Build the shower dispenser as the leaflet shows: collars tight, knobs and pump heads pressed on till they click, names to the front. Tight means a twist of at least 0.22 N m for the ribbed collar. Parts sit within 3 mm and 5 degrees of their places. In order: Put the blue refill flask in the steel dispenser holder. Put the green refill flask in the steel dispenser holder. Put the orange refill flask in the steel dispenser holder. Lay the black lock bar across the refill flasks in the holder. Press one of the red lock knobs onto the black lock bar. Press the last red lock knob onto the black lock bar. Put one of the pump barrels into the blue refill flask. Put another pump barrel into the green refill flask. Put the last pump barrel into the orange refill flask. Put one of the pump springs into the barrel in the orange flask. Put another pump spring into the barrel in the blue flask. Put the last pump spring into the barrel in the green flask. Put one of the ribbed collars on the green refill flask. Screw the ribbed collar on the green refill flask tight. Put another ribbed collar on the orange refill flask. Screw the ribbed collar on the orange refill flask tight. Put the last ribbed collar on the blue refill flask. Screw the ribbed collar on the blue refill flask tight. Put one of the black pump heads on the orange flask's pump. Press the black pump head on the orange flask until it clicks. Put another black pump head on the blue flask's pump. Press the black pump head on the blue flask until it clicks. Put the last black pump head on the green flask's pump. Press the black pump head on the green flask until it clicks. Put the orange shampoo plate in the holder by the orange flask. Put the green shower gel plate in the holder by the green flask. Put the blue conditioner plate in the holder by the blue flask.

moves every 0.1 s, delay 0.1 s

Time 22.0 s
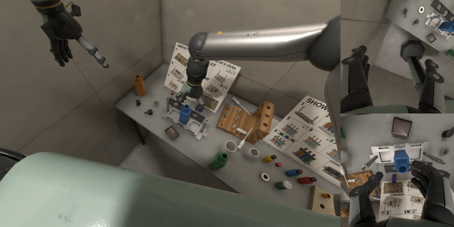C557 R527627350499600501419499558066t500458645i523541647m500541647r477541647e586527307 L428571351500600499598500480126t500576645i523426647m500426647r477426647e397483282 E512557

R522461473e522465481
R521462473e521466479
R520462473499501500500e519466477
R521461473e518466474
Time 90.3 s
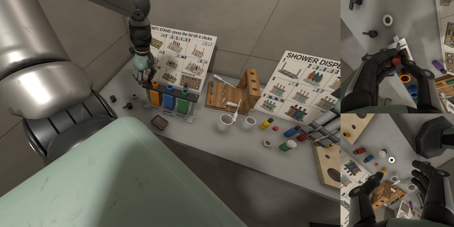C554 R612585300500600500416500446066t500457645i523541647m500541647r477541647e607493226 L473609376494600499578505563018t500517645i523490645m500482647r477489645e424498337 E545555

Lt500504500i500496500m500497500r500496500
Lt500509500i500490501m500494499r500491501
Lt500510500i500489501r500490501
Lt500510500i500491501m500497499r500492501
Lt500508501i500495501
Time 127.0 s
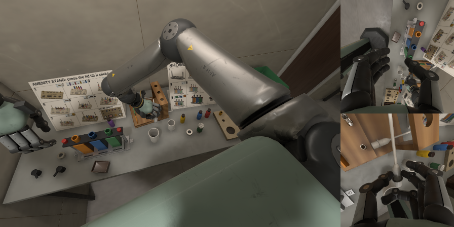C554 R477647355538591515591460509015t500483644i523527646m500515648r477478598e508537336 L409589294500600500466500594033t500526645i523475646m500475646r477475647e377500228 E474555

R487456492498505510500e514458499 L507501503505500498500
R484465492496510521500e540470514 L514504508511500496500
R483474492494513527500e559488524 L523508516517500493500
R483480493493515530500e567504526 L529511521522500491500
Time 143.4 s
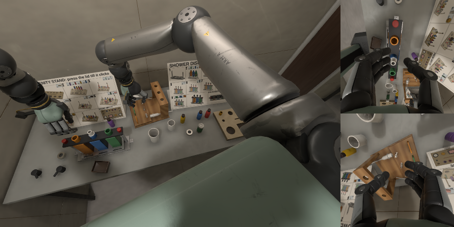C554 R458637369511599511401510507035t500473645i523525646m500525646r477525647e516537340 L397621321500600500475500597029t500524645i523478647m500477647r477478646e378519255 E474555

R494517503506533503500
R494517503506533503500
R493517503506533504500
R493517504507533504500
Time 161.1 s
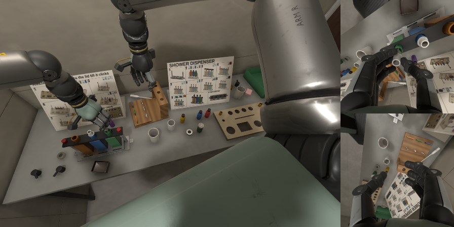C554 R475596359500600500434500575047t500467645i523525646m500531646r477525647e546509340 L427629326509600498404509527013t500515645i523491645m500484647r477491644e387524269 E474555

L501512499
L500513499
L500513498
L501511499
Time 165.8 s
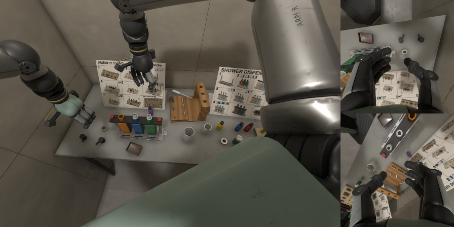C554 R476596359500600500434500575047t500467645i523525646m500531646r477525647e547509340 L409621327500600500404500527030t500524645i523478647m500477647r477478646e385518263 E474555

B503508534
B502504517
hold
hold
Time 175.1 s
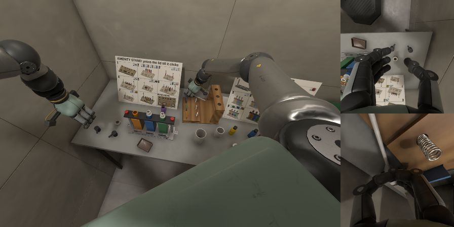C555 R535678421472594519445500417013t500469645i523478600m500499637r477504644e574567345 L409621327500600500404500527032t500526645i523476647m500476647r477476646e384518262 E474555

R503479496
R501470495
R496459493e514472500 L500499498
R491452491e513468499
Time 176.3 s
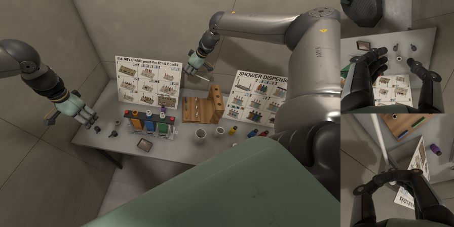C554 R529620415471594519445500417012t500469645i523478600m500499637r477504644e591535340 L413621328507600498410507544044t500531645i523470647m500470647r477470646e385519264 E474555

R492463484498498503500e503486496 L518498502499528489500
R483483466496495506500 L519498502500529488500
R478498456495494508500 L520498502501530487500
R476505454495494509500 L520499502503530486500
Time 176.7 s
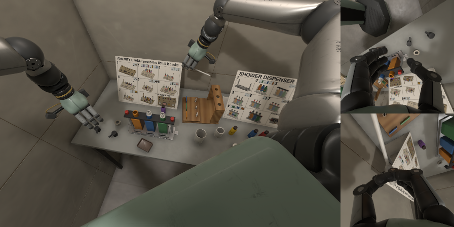C554 R523611403464592513450493414012t500469645i523478600m500499637r477504644e597532336 L421621329522597491440521577044t500531645i523470647m500470647r477470646e387519267 E474555

R476508453495494509500 L519499502504529485500
R475508452495494509500 L519499502505529485500
R475508453495494510500 L518499502507528485500
R476508453496494510500 L518499502508527484500
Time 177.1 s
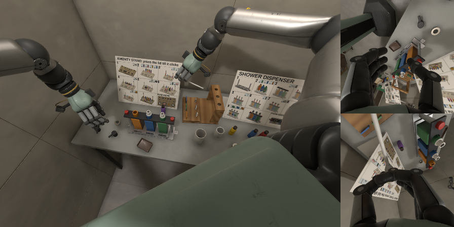C555 R512615383451587503459480411012t500469645i523478600m500499637r477504644e604538332 L430620330538591485484523596044t500531645i523470647m500470647r477470646e389521270 E474555

R476508453496494510500e509509494 L519499502508527484500
R476508453496494510500 L519499502509526484500
R476508454496495510500 L519499502511525483500
R476509453496495510500 L519500502512525482500
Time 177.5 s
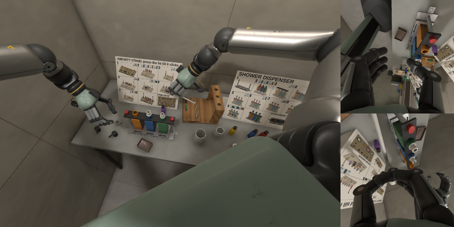C554 R503618366441580495469472409012t500469645i523478600m500499637r477504644e608542330 L438620332551583479522511597044t500531645i523470647m500470647r477470646e392523273 E474555

R476508453496495510500 L519499502513524482500
R476508454497495510500 L519499502514523482500
R476509454497495511500 L519500501515522481500
R477510454497495511500e497512503 L519499502515521481500
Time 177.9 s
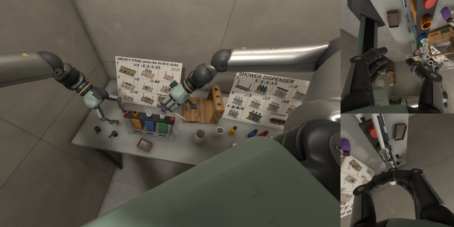C554 R491623343429569485483462409012t500469645i523478600m500499637r477504644e610549329 L448620333566571473557477579044t500531645i523470647m500470647r477470646e394529277 E474555

R478513456497496510500e492511507 L520500501516519481500
R479515460498496509500 L522501501517518480500
R484515469498497507500 L527508496514515483500
R491512481499498505500 L532515492510510488500
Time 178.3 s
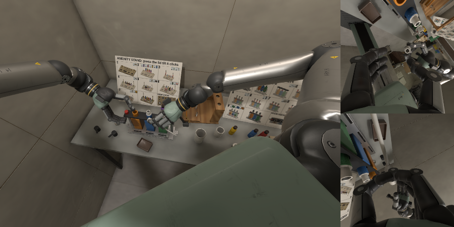C554 R482628327422559479492458410012t500469645i523478600m500499637r477504644e608551331 L457620334575559469564447555044t500531645i523470647m500470647r477470646e395534279 E474555

R496509489 L530515490506505493500
R498505494500500501500 L520511491
R498501496500500501500 L511507493501500499500
L505503496
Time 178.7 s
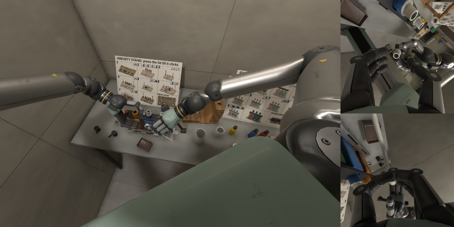C554 R480631323420556477495457410012t500469645i523478600m500499637r477504644e606555332 L468626331578554468563437546044t500531645i523470647m500470647r477470646e396541281 E474555

L501501498
hold
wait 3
R500500499
L498499498
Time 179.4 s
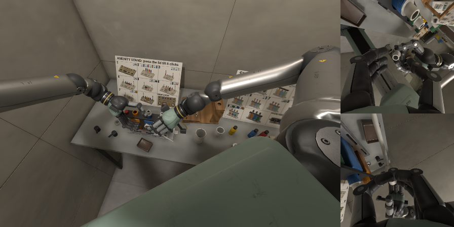C554 R480631323420556477495457410012t500469645i523478600m500499637r477504644e606555332 L469626331578554468563437546044t500531645i523470647m500470647r477470646e396542281 E474555

hold
hold
hold
L507503493500500501500
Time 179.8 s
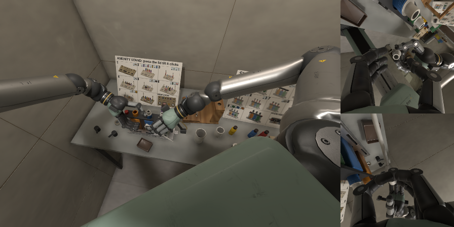C554 R481631324420556477495457410012t500469645i523478600m500499637r477504644e606555332 L468626331578554468563437546044t500531645i523470647m500470647r477470646e396542281 E474555

L513507488501500502500
L514509488
L512508492
L507505495
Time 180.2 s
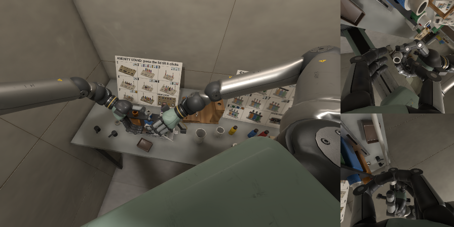C554 R480631324420556477495457410012t500469645i523478600m500499637r477504644e606555332 L474630327577556469564438545044t500531645i523470647m500470647r477470646e396543281 E474555

hold
hold
hold
Lt500492500m500505500
Lt500493501m500504501
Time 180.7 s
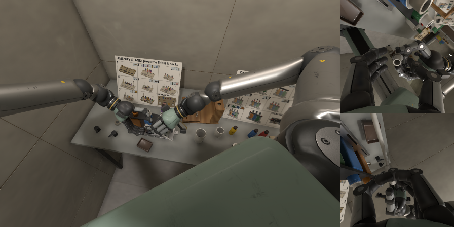C554 R480631324420556477495457410012t500469645i523478600m500499637r477504644e606555332 L475630327577556469564438545042t500530645i523470647m500471647r477470646e396543281 E474555

Lt500493501m500504501
Lt500493500m500504500
Lt500492500m500505500
Lt500492499m500506499
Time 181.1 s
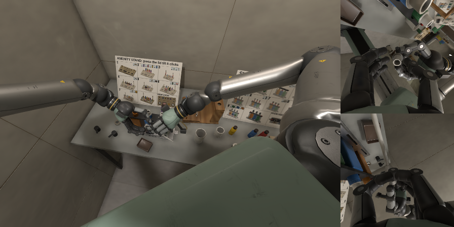C554 R480631324420556477495457410012t500469645i523478600m500499637r477504644e606555332 L475630327577556469564438546030t500523646i523470647m500475647r477470646e396543281 E474555

Lm500505499
Lm500505499
Lm500505500
Lt500497500m500505500
Lt500496500m500505500
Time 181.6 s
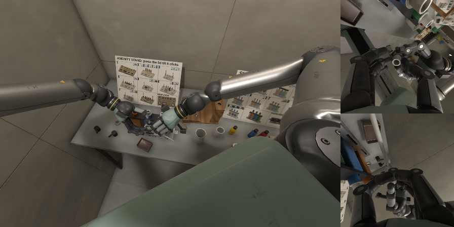C554 R480631324420556477495457410012t500469645i523478600m500499638r477504644e606555332 L475630327577556469564438545017t500517645i523470647m500482647r477470646e396543281 E474555

Lt500495499m500506499
Rt500490500i500501498m500504503
Rt500488501m500505503
Rt500488500m500507503 Lt500495497
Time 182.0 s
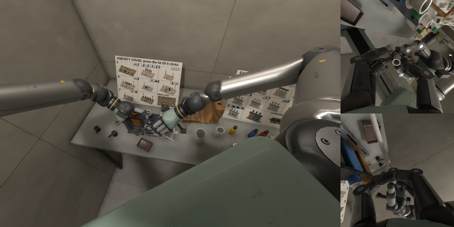C554 R480631324420556477495457410017t500466645i523478599m500500639r477504644e606555332 L475630327577556469564438545015t500516645i523470647m500483648r477470646e396543281 E474555

Rt500488500m500504503 Lt500496497
Rt500488499m500500501
Rt500490500m500497501
Rt500494500m500498501
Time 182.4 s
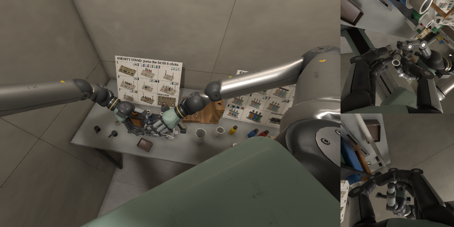C554 R480631324420556477495457410035t500452645i523479598m500504642r477504644e606555332 L475630327577556469564438546015t500516644i523470647m500483648r477470646e396543281 E474555

hold
Rm500501502
hold
hold
R509493501
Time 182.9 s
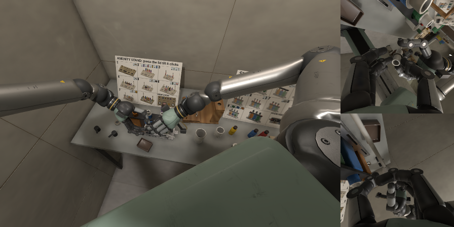C554 R480631324420556477495457410038t500448645i523479598m500504644r477504644e606555332 L475630327577556469564438545015t500516644i523470647m500483648r477470646e396543281 E474555

R519484504500500499500
R527475505502500493500
R529468503504500485500
R523464500506499477500
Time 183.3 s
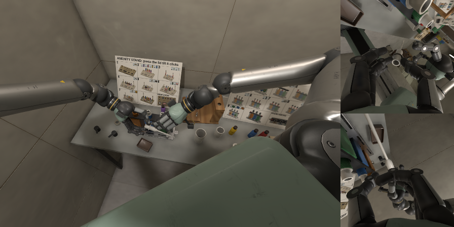C554 R491622326426565479490460409038t500448645i523479598m500504644r477504644e614549324 L475630326577556469564438545015t500516644i523470647m500483648r477470646e396543281 E474555

R517464499508499470500e476461521
R515465500509499467500e457450530
R515464501510499466500 L498498500501500501500
R516465500510500467500 L496490504505502506500
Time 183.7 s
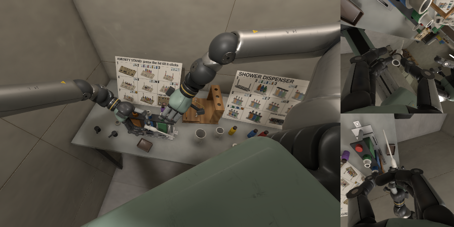C555 R500607326463592489477479405038t500448645i523479598m500504644r477504644e600531334 L474631327576556469564438545015t500516644i523470647m500483648r477470646e396543281 E474555

R514467499509500470500e437440514 L493479510510504511500
R511475498507500477500e448447503 L489470516514507516500
R508483498505500484500e461458496 L487463520518510521500
R505491498502500490500e476473495 L485460523519511524500e535443500
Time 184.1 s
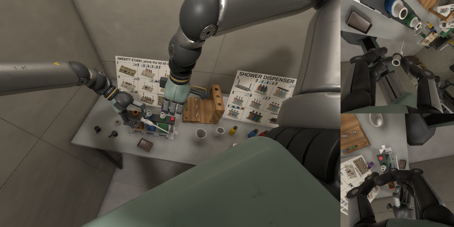C554 R506597326496600499473498404038t500448645i523479598m500504644r477504644e581509336 L470620334558578476581447526015t500516644i523470647m500483648r477470646e405522282 E474555

R503495499501500495500e486484496 L485460524518512525500e541449498
L485460525516513526500e548455498
L485461525515514527500e553461498
L486470522513514525500e550476501
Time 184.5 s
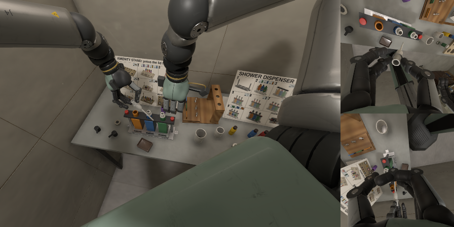C554 R506596326500600500473500404038t500448645i523479598m500504644r477504644e577505334 L461603346520597490598480499015t500516644i523470647m500483648r477470646e423501280 E474555

L487481520511512523500e542490505
L490496513507508517500e527503508
L494507505503505509500e512510510
L496509501501502504500e504511508
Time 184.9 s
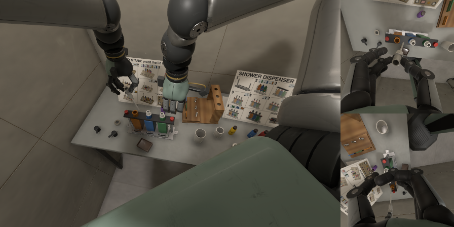C554 R506596326500600500473500404038t500448645i523479598m500504644r477504644e576505334 L456600352495600500599505484015t500516644i523470647m500483648r477470646e434500282 E474555

L498505500501501502500e501508506
hold
hold
hold
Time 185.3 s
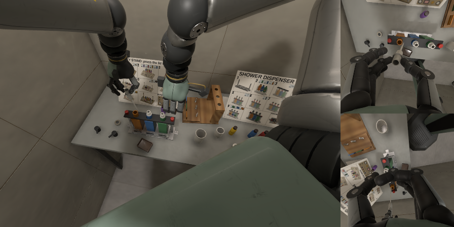C554 R506596326500600500473500404038t500448645i523479598m500504644r477504644e577505334 L456602353493600501598507484015t500516644i523470647m500483648r477470646e434501283 E474555

L500500498
hold
hold
hold
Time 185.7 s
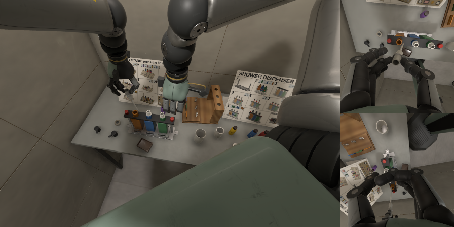C554 R506596326500600500473500404038t500448645i523479598m500504644r477504644e577505334 L456602353493600501598507484015t500516644i523470647m500483648r477470646e434501283 E474555

L499500498
hold
hold
hold
L500500498500500504500e508505504
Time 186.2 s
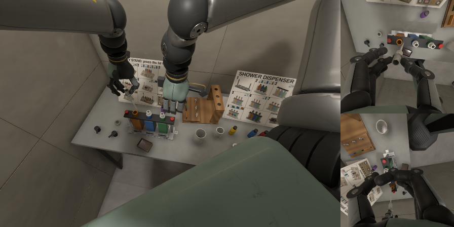C554 R506596326500600500473500404038t500448645i523479598m500504644r477504644e577505334 L456602353493600501598507484015t500516644i523470647m500483648r477470646e434502284 E474555

L501500499500500508500e515508506
L502500499500500508500
L502500498501500507500e513507506
L500500498501500505500
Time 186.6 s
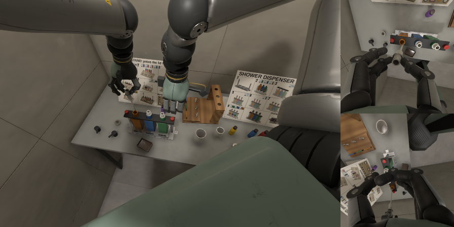C555 R506596326500600500473500404038t500448645i523479598m500504644r477504644e577505334 L456602353482598502597518484015t500516644i523470647m500483648r477470646e439504286 E474555

hold
Le501505503
L499499498
hold
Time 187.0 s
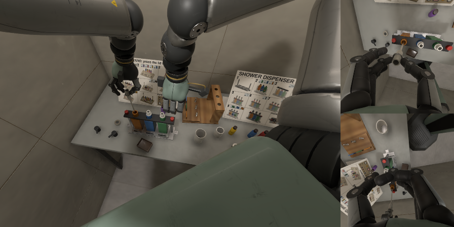C554 R506596326500600500473500404038t500448645i523479598m500504644r477504644e577505334 L456603353480598502597520484015t500516644i523470647m500483648r477470646e440505286 E474555

hold
hold
hold
hold
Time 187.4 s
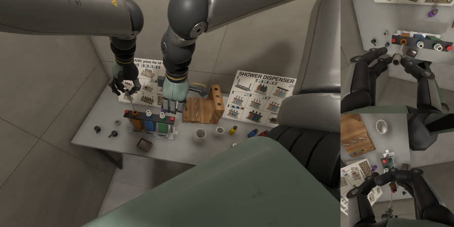C554 R506596326500600500473500404038t500448645i523479598m500504644r477504644e577505334 L457603353480598502597520484015t500516644i523470647m500483648r477470646e440505286 E474555

L500499498
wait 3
L499504499
L499511499e498513507
L500519498e495520510
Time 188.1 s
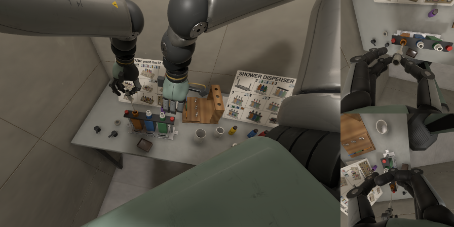C554 R506596326500600500473500404038t500448645i523479598m500504644r477504644e577505334 L456604353480598502597520484015t500516644i523470647m500483648r477470646e440505287 E474555

R499499499 L499526498e496520510
L499531499e499521510
L500533498e498526511
L500529498e495527510
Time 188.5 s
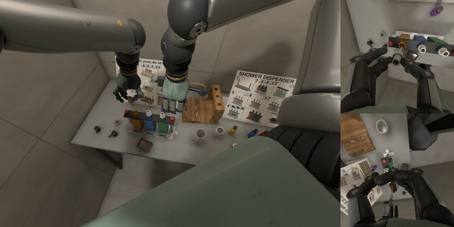C554 R506596326500600500473500404038t500448645i523479598m500504644r477504644e577505334 L457618353480598502597520484015t500516644i523470647m500483648r477470646e437516291 E474555

L499523498e497522508
L499515498
L499509498
L500504498
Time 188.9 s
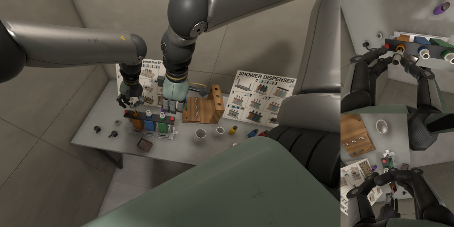C555 R506596326500600500473500404038t500448645i523479598m500504644r477504644e577505334 L457626353480598502597520484015t500516644i523470647m500483648r477470646e436522293 E474555

L500501498
hold
hold
L499503499
L500507499501500500500
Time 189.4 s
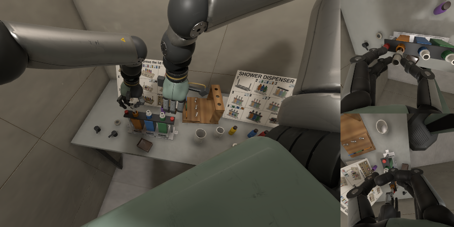C554 R506596326500600500473500404038t500448645i523479598m500504644r477504644e577505334 L457626353480598502597520484015t500516644i523470647m500483648r477470646e436523294 E474555

L500509498
L499510498
L499512498
L499512498e499515504
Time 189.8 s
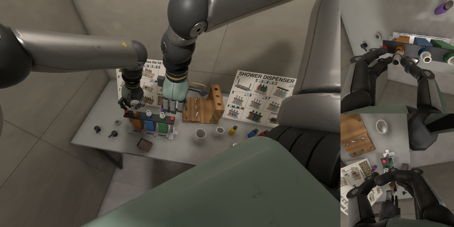C554 R506596326500600500473500404038t500448645i523479598m500504644r477504644e577505334 L457631353480598503597520484015t500516644i523470647m500483648r477470646e436526294 E474555

L500512498e498517504
L499512499e499515503
L499509499
L500505498
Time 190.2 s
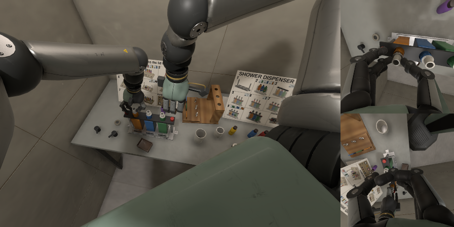C554 R506596326500600500473500404038t500448645i523479598m500504644r477504644e577505334 L457636353480598502597520484015t500516644i523470647m500483648r477470646e435530295 E474555

L500503498
hold
hold
hold
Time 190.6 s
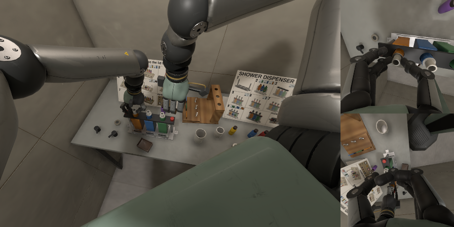C554 R506595326500600500473500404038t500448645i523479598m500504644r477504644e577505334 L457638353480598503597520484015t500516644i523470647m500483648r477470646e435532296 E474555

Lt500507500m500496500
Lt500506499m500497499
Lm500497499
Lt500506500m500496500
Lt500504501
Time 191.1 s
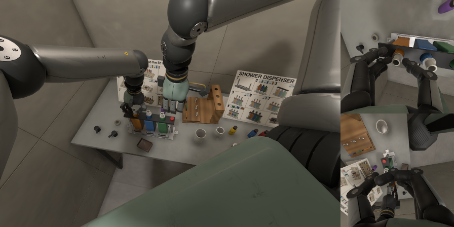C554 R506596326500600500473500404038t500448645i523479598m500504644r477504644e577505334 L457638353480598503597520484023t500521643i523470647m500480647r477470646e435532296 E474555

Lm500498500
hold
Lt500501501
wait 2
R504506506500496499500t500506500i500528542m500517503r500517503e501499500 L500488498
R508513516500491499500t500510500i500542549e504499499 L499478496
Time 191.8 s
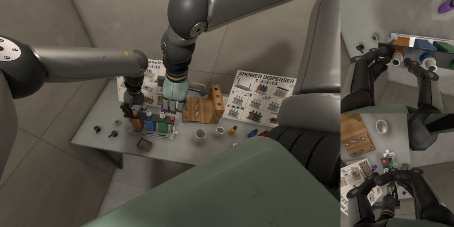C554 R506596327500600500474500404039t500448645i523479599m500504644r477504644e577504334 L457638353480598503597520484030t500525645i523470647m500478647r477470646e435530295 E474555

R512520524499486500500t500512500m500514502r500514502e507507502 L494476486500497499500
R515525530499483500500t500512500i500525514r500506500e509515505 L488482475501494497500
R517528534500481499500t500511500e508520508 L482494465501492495500
R517529535500481499500t500511500e508523509 L478507458500490494500
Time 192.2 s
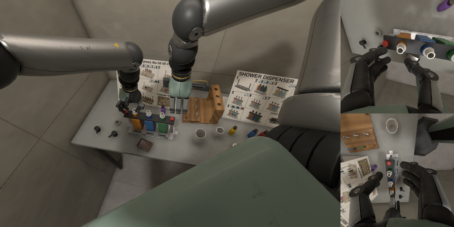C554 R512606339501600499495499400043t500460645i523519646m500521647r477520647e580510336 L453629346483598503598517490030t500525645i523470647m500478647r477470646e421524291 E474555

R518530535500480499500t500512500 L477512454500490494500
R518529535500480499500t500512500 L478513455500490495500
R519529535500480499500t500502499i500499499m500499499r500499499 L478513454500489495500
R518528535500481500500t500505498i500497499m500497499r500497499e499522508 L479513456500490494500
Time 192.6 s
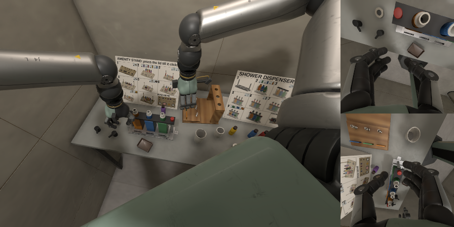C555 R520619355503600498525497403031t500473645i523521647m500521647r477521647e583518339 L444635327491600501599509505030t500525645i523470647m500478647r477470646e401526281 E474555

R518528536499480500500t500503500i500501500m500501500r500501500e501527509 L480512458499491495500
R518529536499480500500t500503500i500500501m500499500r500500501e496526509 L481511461499491496500
R518529536500480499500t500506499i500498500m500498500r500498500e496525508 L486508471499493496500
R518529535500480499500t500511497i500495499m500495499r500494499e493523508 L491505480499496497500
